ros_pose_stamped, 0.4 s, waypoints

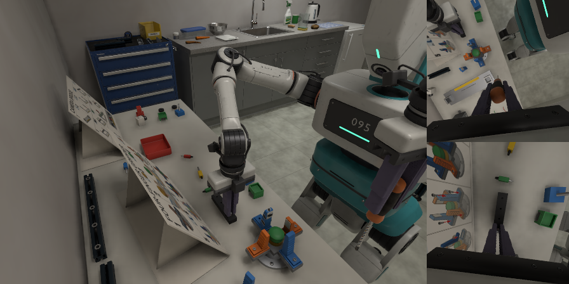R 450 -133 39, 1 -1 -100, -100 4 -1, 8. L 333 167 305, 0 0 -100, -97 25 0, 30. Base. Camera 726 263 636, -40 -71 -57, -86 50 -2
right_pose: {position: {x: 0.4500, y: -0.1331, z: 0.0390}, orientation: {x: 0.694, y: -0.720, z: 0.006, w: 0.000}}
right_gripper: {position: 0.0078}
left_pose: {position: {x: 0.3329, y: 0.1672, z: 0.3049}, orientation: {x: -0.614, y: 0.790, z: -0.002, w: 0.000}}
left_gripper: {position: 0.0301}
base: {forward: 0.0000, left: 0.0000, turn_left: 0.000}

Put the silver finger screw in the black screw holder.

right_pose: {position: {x: 0.4522, y: -0.1359, z: 0.0381}, orientation: {x: 0.694, y: -0.720, z: 0.007, w: 0.002}}
right_gripper: {position: 0.0001}
left_pose: {position: {x: 0.3328, y: 0.1670, z: 0.3055}, orientation: {x: -0.613, y: 0.790, z: 0.000, w: -0.001}}
left_gripper: {position: 0.0000}
base: {forward: -0.0001, left: -0.0001, turn_left: 0.000}
